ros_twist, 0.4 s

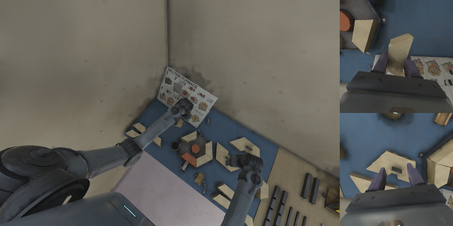R 469 -258 112, 0 0 -100, -42 91 0, 58. L 522 155 148, 0 0 -100, 21 98 0, 45. Base. Camera 209 35 972, 34 24 -91, 58 -81 0

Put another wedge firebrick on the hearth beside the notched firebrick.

right_twist: {linear: {x: -0.004, y: -0.274, z: -0.008}, angular: {x: 0.00, y: 0.02, z: -0.17}}
right_gripper: {position: 0.058}
left_twist: {linear: {x: 0.016, y: -0.207, z: 0.001}, angular: {x: 0.00, y: 0.00, z: -1.54}}
left_gripper: {position: 0.033}
cmd_vel: {linear: {x: 0.000, y: 0.000}, angular: {z: 0.000}}
